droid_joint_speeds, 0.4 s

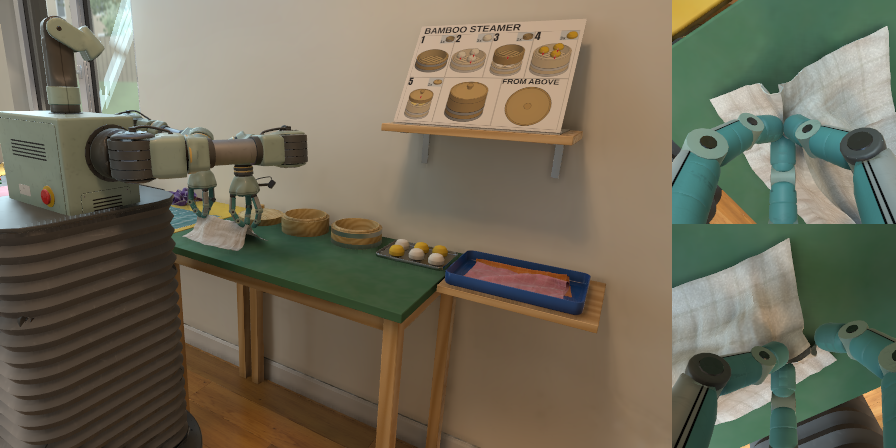R joints 91 30 -96 105 -124 106 13, 476 -125 75, -1 -5 -100, -87 -48 3, 17, tips 0 -5 146, 28 16 147, -11 6 148. L joints 93 22 -98 104 -122 102 51, 468 62 75, 1 2 -100, 100 2 1, 2, tips 0 8 147, 7 -5 146, -8 -5 146. Torso joints 290. Base. Camera -556 -1108 484, 81 51 -28, 54 -84 3

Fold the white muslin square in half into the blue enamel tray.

[0.17, 0.01, 0.04, 0.05, 0.07, 0.10, -0.05, 0.98, 0.000, 0.000, 0.000, 0.000, 0.000, 0.000, 0.000, 0.000, 0.000, 0.17, -0.01, 0.03, 0.01, 0.09, 0.12, -0.07, 1.00, 0.000, 0.000, 0.000, 0.000, 0.000, 0.000, 0.000, 0.000, 0.000, 0.000, 0.000, 0.000, 0.000]
